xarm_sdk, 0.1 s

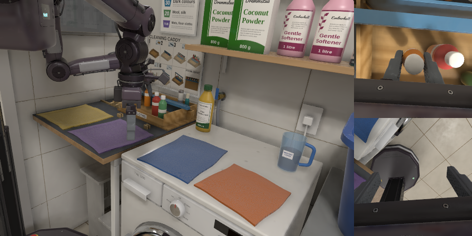R 384 -222 1044, 0 0 -100, 0 -100 0, 110. L 489 419 969, 29 24 -93, 64 -77 0, 32. Base. Camera 367 -879 1321, 21 91 -35, 98 -19 8
right.set_servo_cartesian([384.2, -222.1, 1044.3, -179.9, 0.2, 0.0])
right.set_gripper_position(850)
left.set_servo_cartesian([488.7, 418.8, 969.5, 179.9, -22.2, 39.5])
left.set_gripper_position(251)
base.move(0.0, 0.0, 0.0)

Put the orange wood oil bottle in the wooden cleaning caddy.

right.set_servo_cartesian([384.5, -222.4, 1044.2, -179.9, 0.1, 0.0])
left.set_servo_cartesian([491.9, 420.0, 1004.4, 179.9, -22.2, 39.6])
left.set_gripper_position(232)
